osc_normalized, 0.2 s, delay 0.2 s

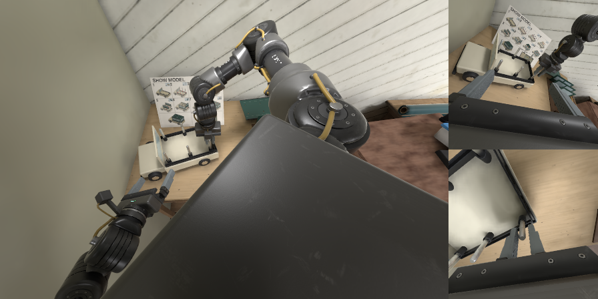R 422 -362 166, 0 0 -100, -74 -67 0, 21. L 386 -69 317, 52 -77 -38, -68 -64 36, 110. Base. Head -52 57. Camera 93 -55 787, 33 -42 -84, -79 -62 0

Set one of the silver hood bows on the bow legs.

[-0.004, -0.005, 0.181, 0.000, 0.000, 0.014, 0.62, 0.000, 0.000, 0.000, 0.000, 0.000, 0.000, -1.00, 0.000, 0.000, 0.000, 0.000, 0.000]
